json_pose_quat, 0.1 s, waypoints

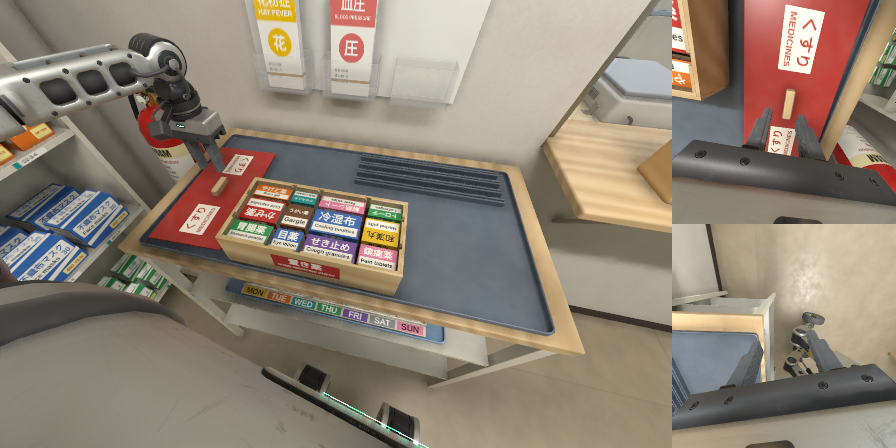R 288 -350 197, 0 -1 -100, -90 -43 0, 62. L 410 469 97, 0 -1 -100, -13 99 0, 33. Base. Head 23 52. Camera 109 30 450, 57 24 -79, 40 -92 0
{"right": {"position": [0.288, -0.350, 0.197], "rotation": [0.002, 0.845, -0.535, 0.002], "gripper": 0.062}, "left": {"position": [0.410, 0.469, 0.097], "rotation": [0.002, 0.066, -0.998, 0.003], "gripper": 0.033}, "base": [0.000, 0.000, 0.000], "head": [0.406, 0.904]}

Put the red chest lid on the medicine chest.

{"right": {"position": [0.288, -0.350, 0.196], "rotation": [0.002, 0.846, -0.533, 0.002]}, "left": {"position": [0.410, 0.477, 0.084], "rotation": [0.002, 0.094, -0.996, -0.002]}, "head": [0.396, 0.901]}
